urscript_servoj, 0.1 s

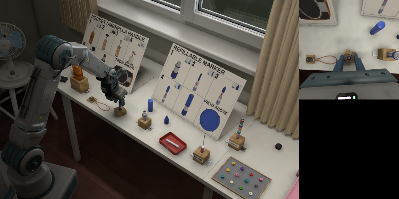R joints 19 29 4 112 -6 19 5, 580 -154 785, 33 -10 -94, -28 -96 0, 32. Torso joints 377. Camera -590 -659 1887, 73 22 -65, 29 -96 0
servoj([0.3371, 0.5025, 0.0629, 1.9557, -0.1002, 0.3364, 0.0861])
rq_move(181)
set_torso([0.377])

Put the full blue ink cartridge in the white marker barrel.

rq_move(209)
